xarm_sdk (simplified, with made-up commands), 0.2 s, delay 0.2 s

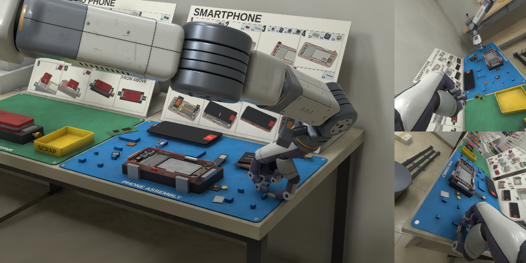R 443 -574 -1, 0 0 -100, 42 91 0, 6, tips 18 31 106, 18 61 108, 7 43 70, -10 40 61, -21 40 55. L 664 -38 228, -5 -20 -98, -3 98 -20, 0, tips 14 -39 123, 21 -48 125, 4 -49 124, -12 -51 122, -28 -53 110. Base. Camera -652 -806 561, 88 31 -36, 32 -95 -1
right.set_servo_cartesian([442.5, -574.0, -0.6, 179.8, 0.0, 155.1])
right.set_gripper_position(57)
right.move_thumb(17.6, 30.9, 106.4)
right.move_index(17.9, 61.2, 107.7)
right.move_middle(6.6, 43.4, 69.6)
right.move_ring(-9.7, 40.2, 61.4)
right.move_little(-20.9, 39.8, 55.5)
left.set_servo_cartesian([664.0, -37.6, 227.6, -168.5, -3.1, -179.0])
left.set_gripper_position(0)
left.move_thumb(13.7, -39.0, 123.3)
left.move_index(21.4, -47.9, 124.8)
left.move_middle(4.2, -49.0, 124.3)
left.move_ring(-12.4, -50.9, 121.8)
left.move_little(-27.9, -52.5, 109.6)
base.move(0.0, 0.0, 0.0)

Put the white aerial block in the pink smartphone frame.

right.set_servo_cartesian([442.6, -572.5, 7.6, 179.8, 0.0, 155.6])
right.set_gripper_position(22)
right.move_thumb(17.5, 32.1, 104.9)
right.move_index(19.0, 57.2, 106.2)
right.move_middle(6.6, 43.4, 64.7)
right.move_ring(-9.7, 40.2, 58.4)
right.move_little(-21.2, 40.6, 52.2)
left.set_servo_cartesian([664.3, -37.8, 227.4, -168.5, -3.1, -179.0])
left.move_thumb(14.1, -42.4, 122.3)
left.move_index(22.1, -50.2, 124.8)
left.move_middle(4.2, -48.7, 124.2)
left.move_ring(-12.4, -50.8, 121.8)
left.move_little(-27.8, -52.5, 109.6)
base.move(0.1, 0.2, 0.0)
